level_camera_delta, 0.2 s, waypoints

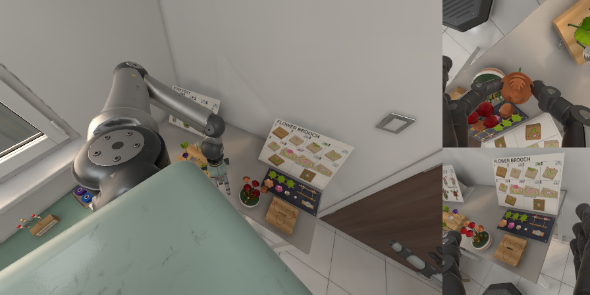R 474 424 22, -4 44 90, 97 24 -7, 126, tips 0 -75 145, 23 74 147, 0 74 147, -23 74 147. L -11 626 318, 8 99 6, -24 -4 97, 30, tips 0 25 144, 23 -78 145, 0 -22 146, -23 -86 142. Base. Head 49 52. Camera 866, 0 79 61, 100 0 0

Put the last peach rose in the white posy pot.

R500500500500500500500 L541505465504475494485t500490497i500500500m500514496r500497498 B500500500 E499499
